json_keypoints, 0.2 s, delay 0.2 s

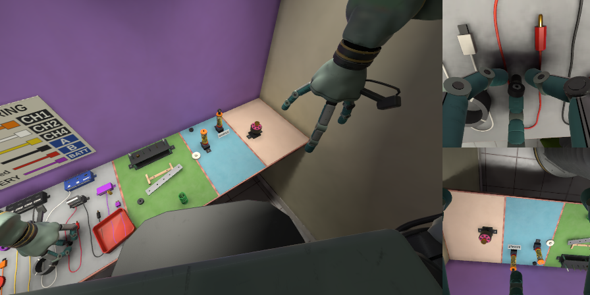R 357 -277 375, 0 0 -100, 0 100 0, 142, tips 0 -82 147, 71 41 147, -71 41 147. L 248 502 17, 0 0 -100, 75 -66 0, 23, tips 0 20 146, 16 -10 146, -17 -10 146. Base. Camera 97 -9 667, 59 -9 -80, -14 -99 0
{"right": {"points": [356.8, -277.0, 494.9, 356.7, -358.0, 374.9, 356.5, -195.9, 375.0], "thumb": [0.0, -81.8, 146.7], "index": [70.7, 40.8, 146.7], "middle": [-70.7, 40.8, 146.7]}, "left": {"points": [248.1, 502.1, 137.5, 263.8, 487.3, 17.5, 231.6, 515.8, 17.4], "thumb": [0.0, 19.6, 146.5], "index": [16.4, -9.6, 146.2], "middle": [-17.1, -9.9, 146.3]}, "base": [0.0, 0.0, 0.000]}

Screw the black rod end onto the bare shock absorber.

{"right": {"points": [356.6, -277.1, 495.0, 356.5, -358.1, 374.9, 356.3, -196.0, 375.1]}, "left": {"points": [247.9, 501.4, 136.0, 261.2, 489.1, 16.1, 234.3, 512.8, 16.0], "thumb": [0.0, 15.1, 146.8], "index": [13.6, -7.9, 146.5], "middle": [-13.3, -7.8, 146.7]}, "base": [0.0, 0.1, 0.000]}
